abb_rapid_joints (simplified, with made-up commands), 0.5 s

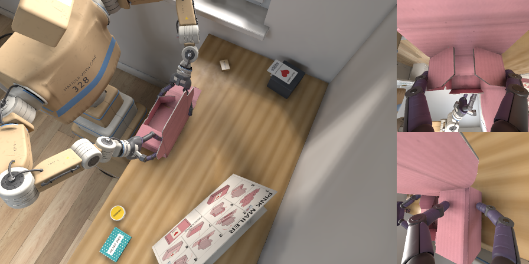R joints 115 44 -118 122 -31 -14 -99, 459 -125 70, 47 53 -70, 1 -80 -60, 52, tips 0 -35 146, 0 34 146. L joints 102 39 -114 102 -25 23 -16, 418 71 40, 0 -75 -66, 100 0 0, 126, tips 0 85 139, 0 -72 147. Torso joints 415. Base. Camera 755 -367 1152, -15 32 -93, 89 45 1
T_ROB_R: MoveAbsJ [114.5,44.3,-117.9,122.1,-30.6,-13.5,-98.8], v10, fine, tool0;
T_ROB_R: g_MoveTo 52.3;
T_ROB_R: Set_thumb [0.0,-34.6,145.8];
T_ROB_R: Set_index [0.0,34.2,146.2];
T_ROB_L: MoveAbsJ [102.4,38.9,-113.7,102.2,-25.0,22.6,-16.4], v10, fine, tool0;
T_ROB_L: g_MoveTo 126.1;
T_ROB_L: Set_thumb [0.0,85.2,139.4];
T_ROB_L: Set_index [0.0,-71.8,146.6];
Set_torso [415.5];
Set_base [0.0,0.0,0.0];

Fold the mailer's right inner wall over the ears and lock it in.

T_ROB_R: MoveAbsJ [115.7,39.0,-118.0,122.2,-35.2,-16.7,-94.0], v50, fine, tool0;
T_ROB_R: g_MoveTo 54.9;
T_ROB_R: Set_thumb [0.0,-36.0,146.0];
T_ROB_R: Set_index [0.0,34.8,146.3];
T_ROB_L: MoveAbsJ [102.4,38.7,-113.7,102.0,-25.0,22.9,-16.6], v10, fine, tool0;
T_ROB_L: g_MoveTo 125.4;
T_ROB_L: Set_thumb [0.0,72.9,144.9];
T_ROB_L: Set_index [0.0,-52.3,151.5];
